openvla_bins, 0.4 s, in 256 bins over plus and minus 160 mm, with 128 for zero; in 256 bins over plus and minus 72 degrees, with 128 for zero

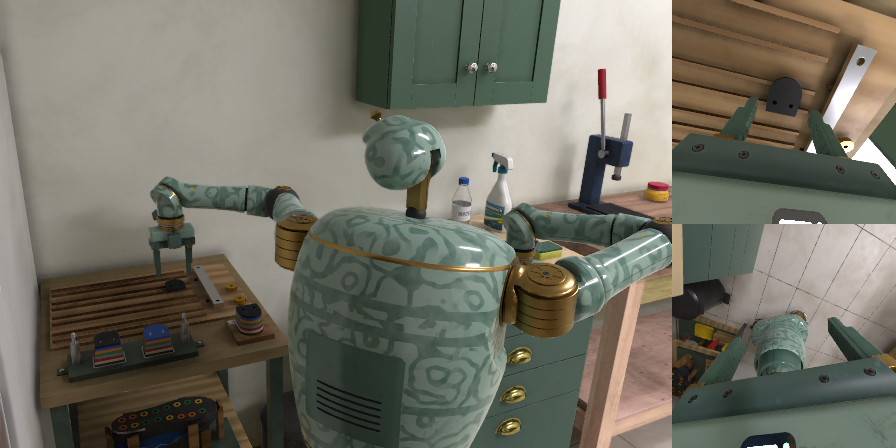R 413 195 1382, -2 94 33, 87 18 -46, 110. L -432 122 1564, -3 95 32, 90 -11 41, 67. Base. Camera 1564, 2 -94 -33

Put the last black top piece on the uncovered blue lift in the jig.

128 128 128 128 128 128 255 128 136 131 128 128 128 144 128 128 128
